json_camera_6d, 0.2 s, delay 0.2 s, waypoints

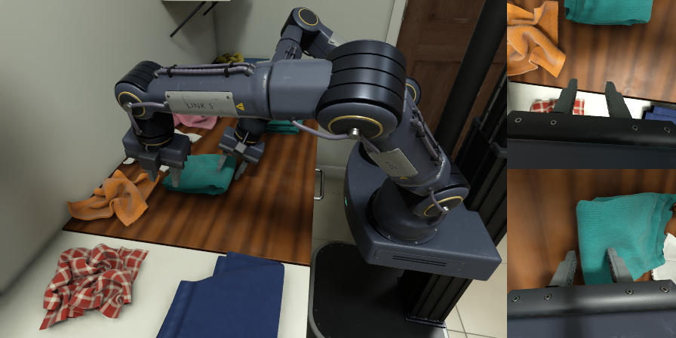R -69 5 852, -40 70 60, -91 -39 -15, 44. L -186 18 642, -9 62 78, 97 22 -6, 40. Base. Camera 1349, -3 -80 -61
{"right": {"position": [-0.069, 0.005, 0.852], "rotation": [-0.134, 0.603, -0.787, -0.908, -0.392, -0.145], "gripper": 0.044}, "left": {"position": [-0.186, 0.018, 0.642], "rotation": [0.209, -0.750, 0.628, 0.973, 0.221, -0.060], "gripper": 0.040}, "base": [0.000, 0.000, 0.000]}

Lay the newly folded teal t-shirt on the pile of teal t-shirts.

{"right": {"position": [-0.070, 0.011, 0.857], "rotation": [-0.134, 0.602, -0.787, -0.908, -0.392, -0.145], "gripper": 0.047}, "left": {"position": [-0.186, 0.018, 0.643], "rotation": [0.214, -0.749, 0.627, 0.971, 0.231, -0.055], "gripper": 0.040}, "base": [0.000, 0.000, 0.000]}
